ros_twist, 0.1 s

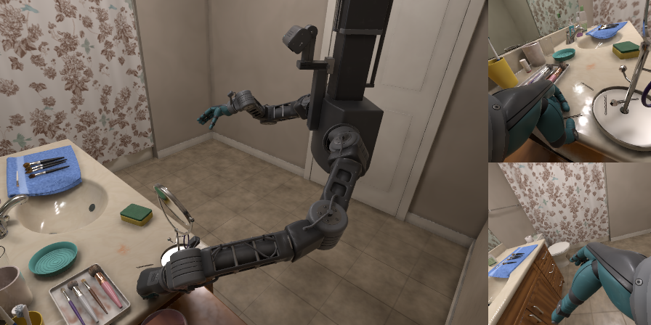R 565 -188 183, 64 43 -63, 55 -84 -2, 96, tips 15 -12 123, 21 106 124, 4 106 125, -13 107 122. L 613 573 -2, -1 -34 -94, -100 5 0, 8, tips 17 -30 106, 18 -63 108, 6 -44 74, -10 -40 66. Base. Camera 403 1104 690, -2 -87 -48, -100 1 2

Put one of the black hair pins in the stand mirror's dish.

right_twist: {linear: {x: 0.000, y: 0.000, z: 0.000}, angular: {x: 0.00, y: 0.00, z: 0.00}}
right_gripper: {position: 0.096}
right_thumb: {thumb_x: 0.000, thumb_y: 0.000, thumb_z: 0.000}
right_index: {index_x: 0.000, index_y: 0.000, index_z: 0.000}
right_middle: {middle_x: 0.000, middle_y: 0.000, middle_z: 0.000}
right_ring: {ring_x: 0.000, ring_y: 0.000, ring_z: 0.000}
left_twist: {linear: {x: 0.015, y: -0.002, z: -0.024}, angular: {x: 0.00, y: 0.00, z: 0.00}}
left_gripper: {position: 0.008}
left_thumb: {thumb_x: 0.000, thumb_y: 0.000, thumb_z: 0.000}
left_index: {index_x: 0.000, index_y: 0.000, index_z: 0.000}
left_middle: {middle_x: 0.000, middle_y: 0.000, middle_z: 0.000}
left_ring: {ring_x: 0.000, ring_y: 0.000, ring_z: 0.000}
cmd_vel: {linear: {x: 0.000, y: 0.000}, angular: {z: 0.00}}
